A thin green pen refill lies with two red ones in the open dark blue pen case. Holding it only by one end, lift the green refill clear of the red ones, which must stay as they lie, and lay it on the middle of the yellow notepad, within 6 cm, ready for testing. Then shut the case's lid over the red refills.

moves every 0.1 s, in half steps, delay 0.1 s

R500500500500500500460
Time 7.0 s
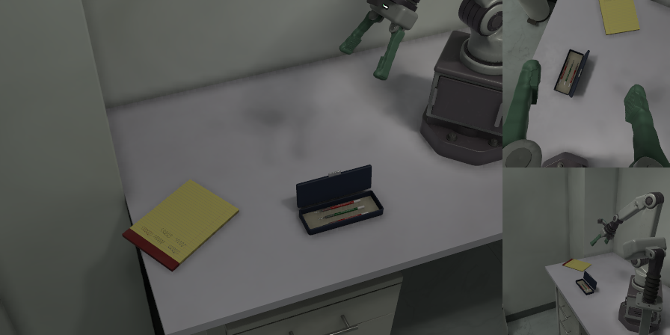C545 R552699518452580465454511588100

R500506497506490503460
R498516493516476504460
R497526486527460506460
R496536483537444510460
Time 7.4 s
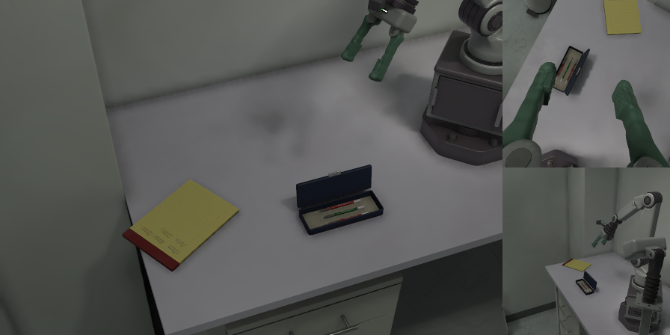C545 R551701517454582465443503582059

R496544480542432511467
R499548480542426511500
R502548480540424510500
R502550480537422510500
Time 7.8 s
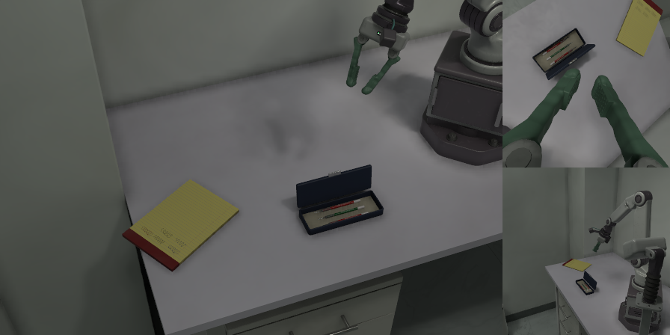C545 R551710513464589470412478542017

R503550481536420508500
R505552483534420507500
R506552484533420506500
R508554485531418504500
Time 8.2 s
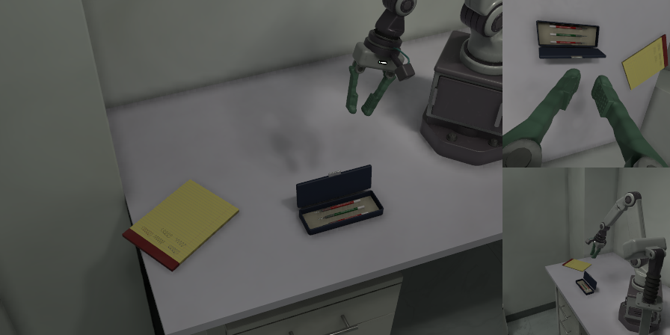C545 R551722509475594477407470479017

R511554485527418503500
R512556487526416502500
R512556490524416500500
R515556492524416500500
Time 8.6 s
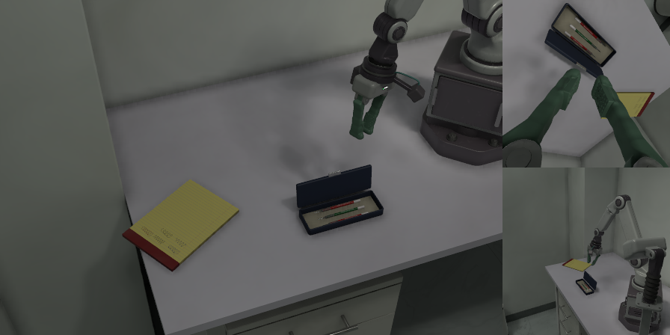C545 R554733506486598485438479424017

R517556494521416498500
R517556494520416496500
R518552495517424494500
R517544496514434494500
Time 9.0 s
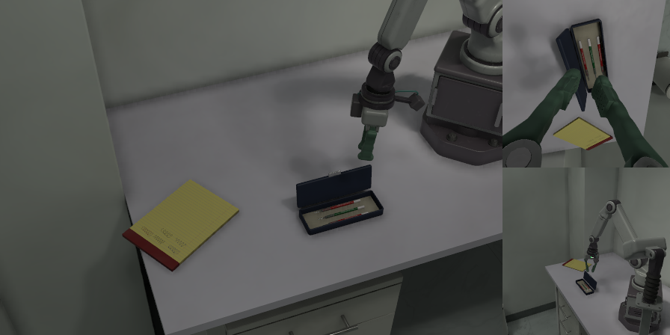C545 R557746505495600494494494400017

R513536498510446495500
R510526501507460495500
R507516501503476497500
R503506500
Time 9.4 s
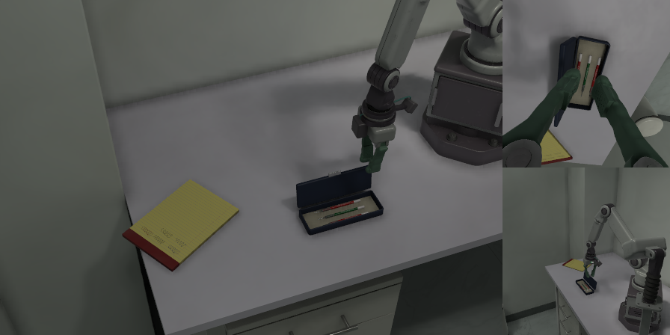C545 R560752505500600500529500404017

R500502500500498500500
hold
R500500500500500500492
R496508496
R487520488
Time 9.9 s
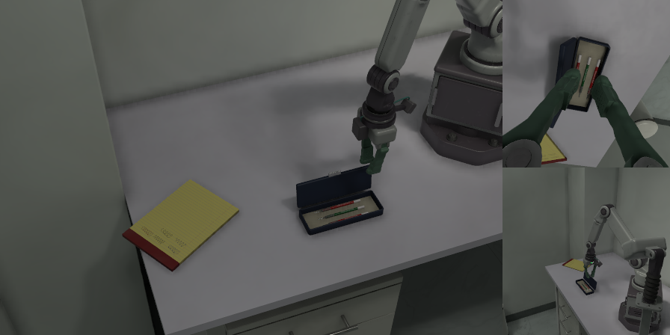C545 R560753505500600500532500405017

R482538484
R481556482500498500500
R485568486
R491572492
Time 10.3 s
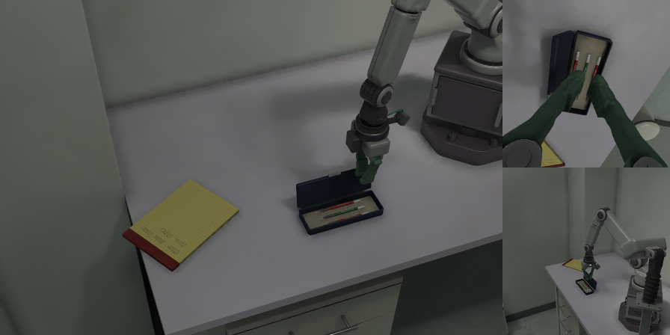C545 R557761502500600500532500405007

R496564496
R497554497
R499540499
R500528500
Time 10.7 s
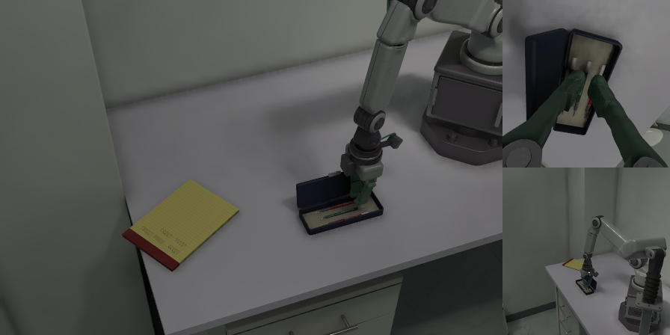C545 R555775500500600500533500405007

R500516500
hold
hold
R500500500
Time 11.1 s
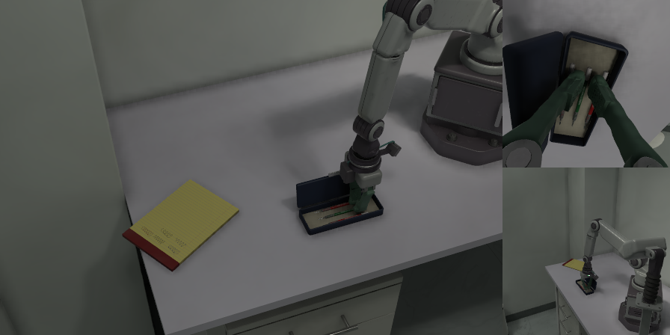C545 R555779500500600500533500405007

R501504499
R501508499
R501508499
R500508500
R500508500
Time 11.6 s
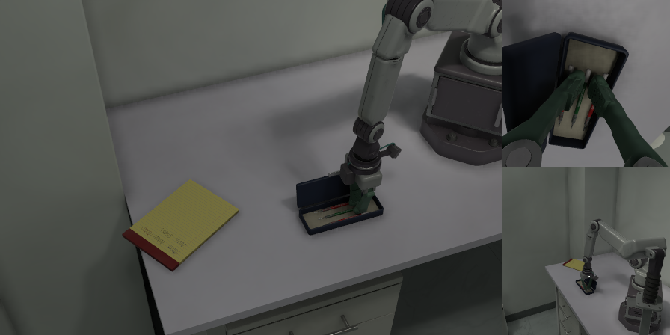C545 R555780500500600500533500405007

R500508500
R499508499
R500510500
R500512500
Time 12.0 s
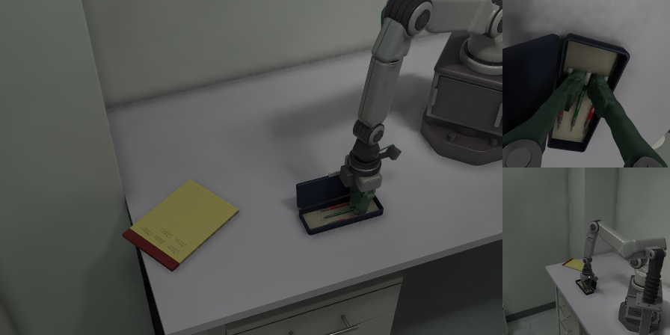C545 R556781500500600500533500405006

R499516501
hold
R499516501501500501494
hold
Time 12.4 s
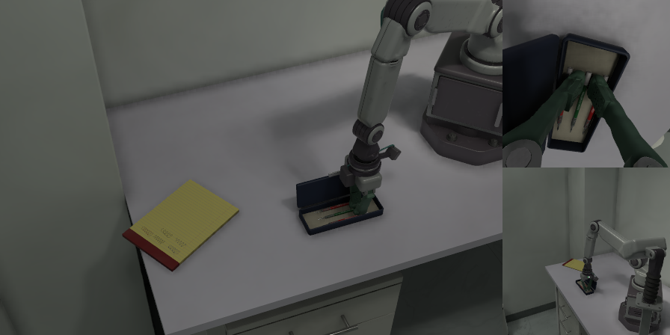C545 R556781500500600499533499405006

hold
hold
hold
hold
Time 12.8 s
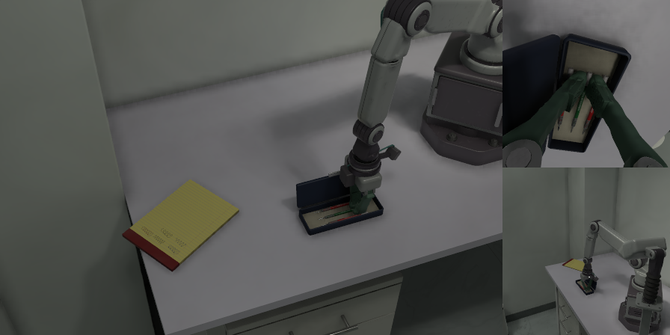C545 R555781500500600499533499405003

hold
R500510500500498500504
R500502500
R500482500
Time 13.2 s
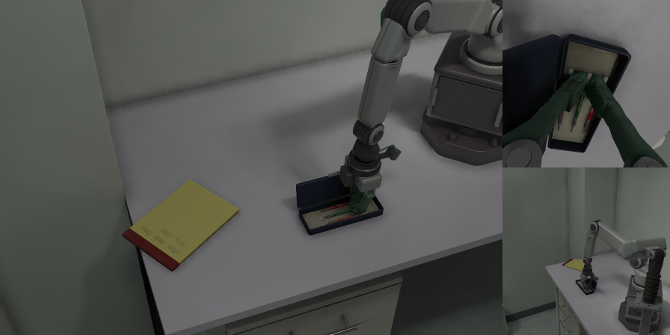C545 R555781500500600500533500406003

R499454499
R486426498
R470410497
R445410498
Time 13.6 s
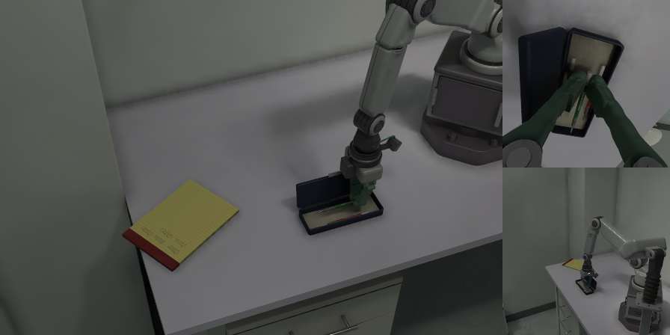C545 R554773500500600499533500406003

R425422499503498500500
R405444500501496501500
R392466502499496504500
R385486504496496510500
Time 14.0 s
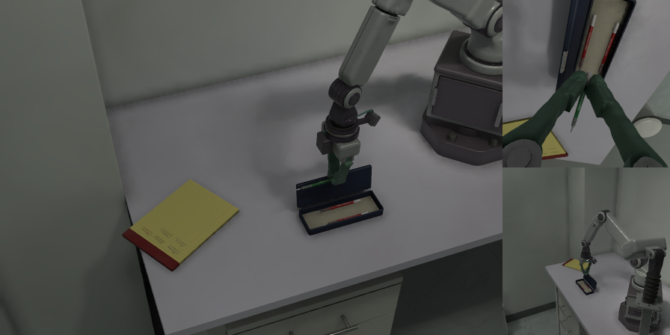C545 R539756500500600500535500406003

R384502505494496516500
R385518504492498520500
R384528502491498524500
R385538501490496526500
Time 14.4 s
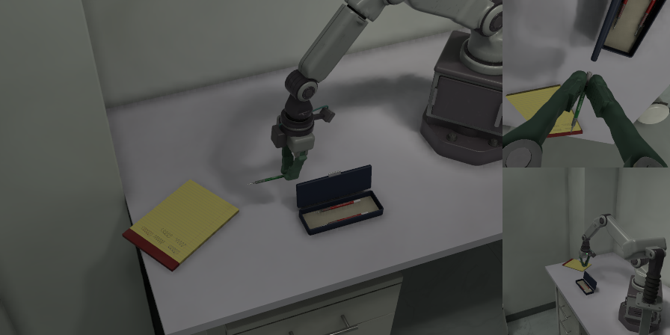C545 R515756501491600496537500407003

R391544501490496526500
R398552499491498524500
R408556497491500522500
R426556495494500516500
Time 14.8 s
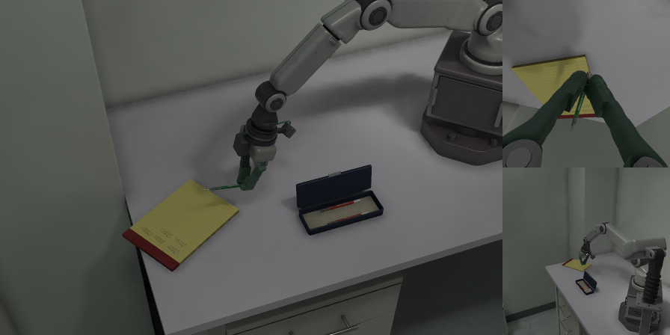C545 R492765501475596489539500408003

R443550494496500510500
R462542495497500506500
R477534495
R488520495
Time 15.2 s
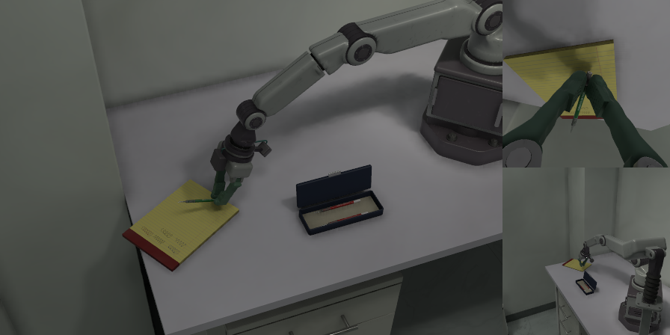C545 R479775500468594486539500408003

hold
hold
hold
hold
R500504500
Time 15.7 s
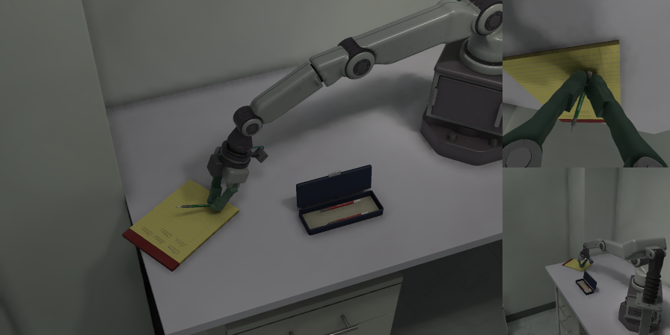C545 R478777500467593486539500408003

R500506500
R500508500
R500506500
R500508500
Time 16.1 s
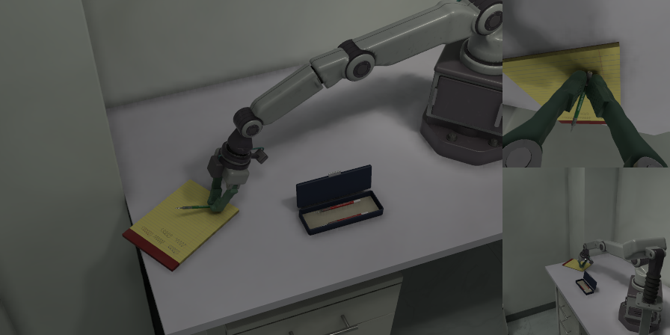C545 R478778500467593486539500408003

R500508500
R500508500
R500500500
hold
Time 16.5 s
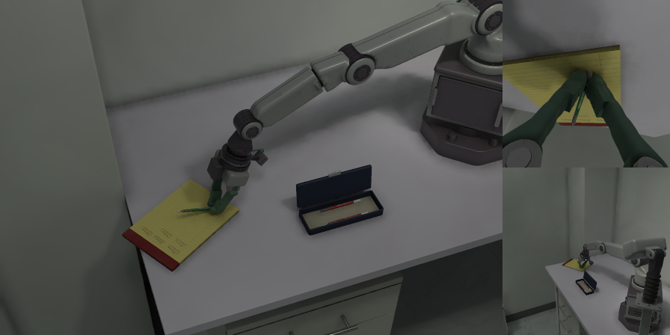C545 R478779500467593486539500408003

hold
hold
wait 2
R500498500
R500496500500500500510
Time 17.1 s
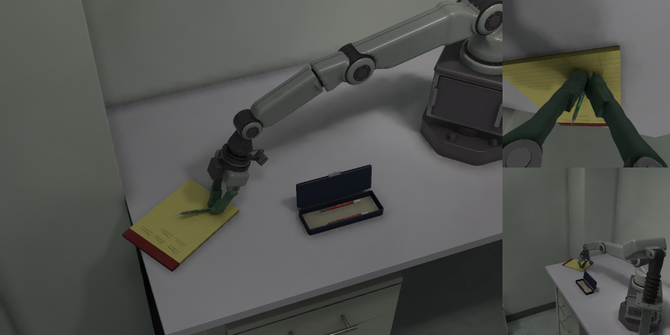C545 R478779500467593486539500408003

hold
hold
hold
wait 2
R509484502
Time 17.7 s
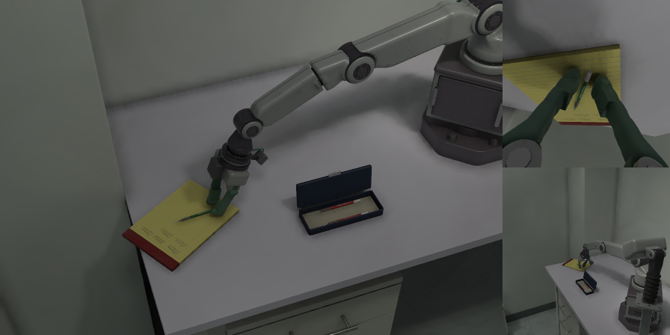C545 R478779500467593486539500408016

R514468505
R524468509
R535480513
R542486514499500501500
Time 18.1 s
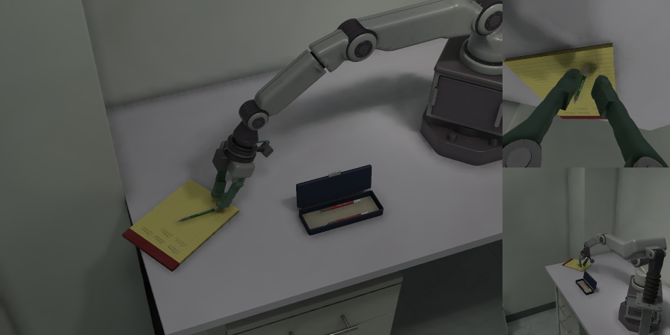C545 R482774501467593486539500408016

R543488515
R546490518500500503500
R552492520498500509500
R556494519495498512500
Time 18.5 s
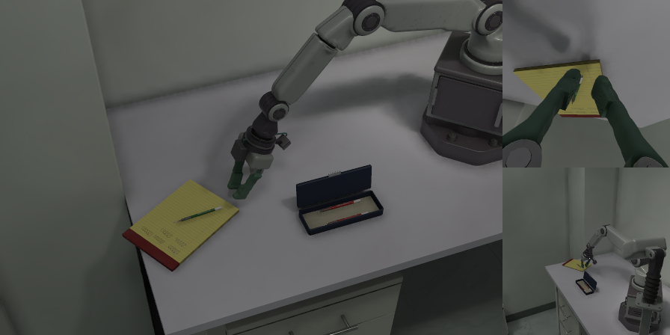C545 R491771504464592485539500408016

R558496520493498513500
R565498524492500515500
R576500529492500517500
R583500530492498520500
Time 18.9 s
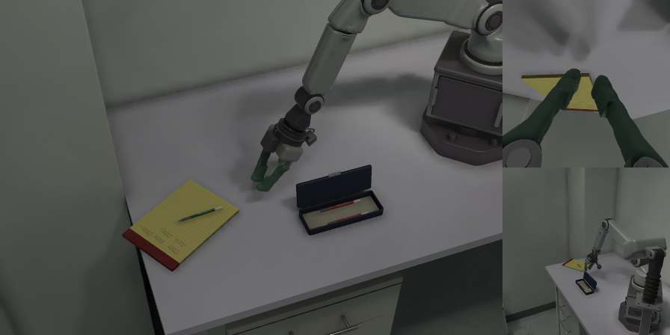C545 R504770509454587480540500408016

R588500532491498522500
R589500533490498520500
R582500529491498519500
R568500524492498517500
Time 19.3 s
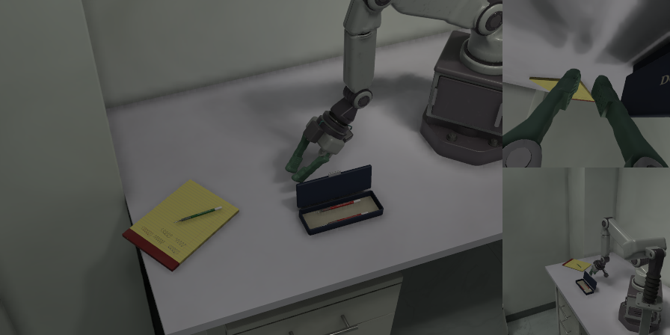C545 R523770516442577474541500409016

R550500519492500515500
R535500513495500512500
R517498505
hold
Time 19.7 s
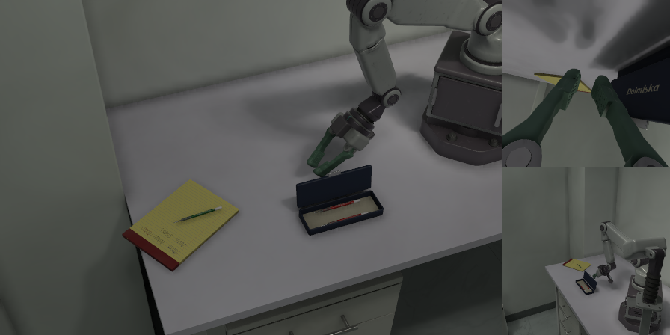C545 R533770519435570470541500409016

R500500500
hold
R501500496500498500500
R506498481500494500500
R511494467500490500500
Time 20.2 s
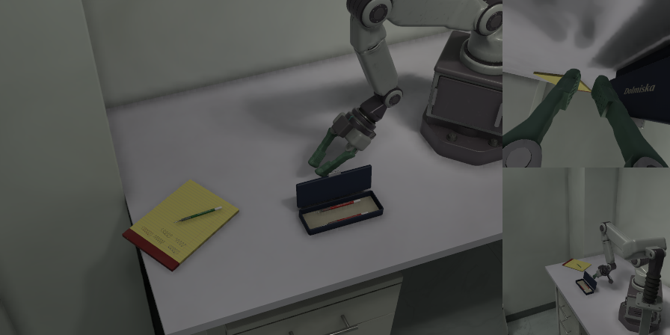C545 R533770519435569470542500409016

R511490461500490500500
R511488461499490499500
R510488460500490497500
R508488459501488499500
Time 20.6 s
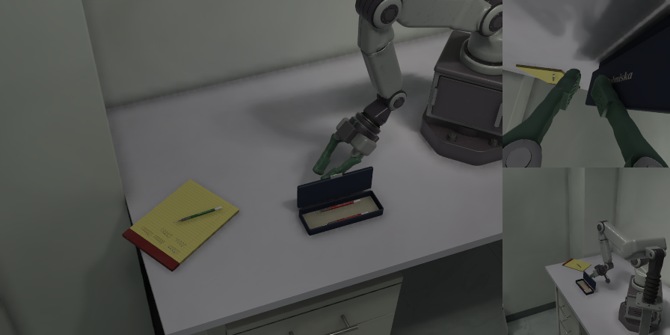C545 R536768510438570465549500413016

R508492456501488499500
R508498453501488499500
R509508454503490497500
R511518458501490496500
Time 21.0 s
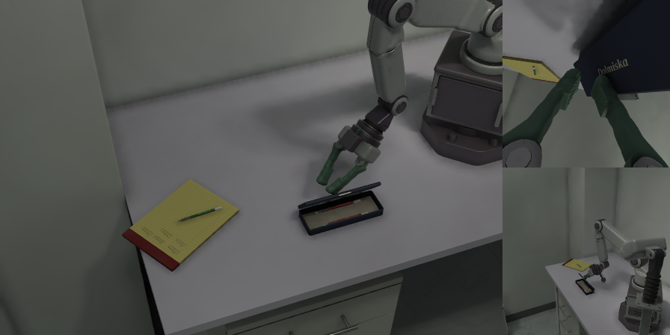C545 R537766501442571461556501417016

R511524464500490497500
R511524470501492499500
R512520475501494499500
R512516481501494499500
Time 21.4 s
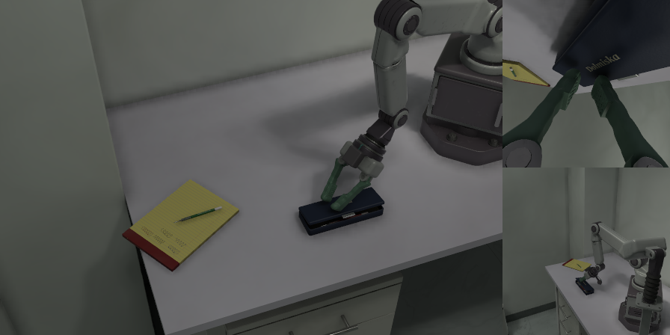C545 R540771493445573458561500421016

R509512484500494500500
R508508488500496500500
R504504493
hold
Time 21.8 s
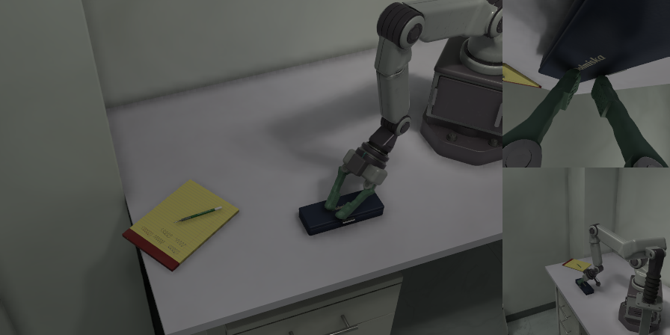C545 R541774490447573456564500423016

hold
R500498500
R500480500
R497456500500500500540
R496434499500500500540
